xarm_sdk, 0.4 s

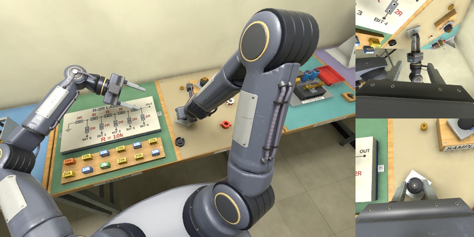R 465 -229 47, 51 -3 -86, -9 -100 -2, 41. L 511 -51 176, -36 -82 -44, 66 -56 50, 64. Camera 40 -26 692, 53 -21 -82, -36 -93 0
right.set_servo_cartesian([464.9, -229.2, 46.6, -178.7, -30.7, -5.8])
right.set_gripper_position(319)
left.set_servo_cartesian([511.5, -50.6, 176.5, 131.3, 48.3, 9.6])
left.set_gripper_position(491)

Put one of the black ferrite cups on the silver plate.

right.set_servo_cartesian([465.3, -228.8, 36.7, -178.7, -30.8, -5.8])
right.set_gripper_position(277)
left.set_servo_cartesian([511.5, -50.7, 176.4, 131.3, 48.3, 9.6])
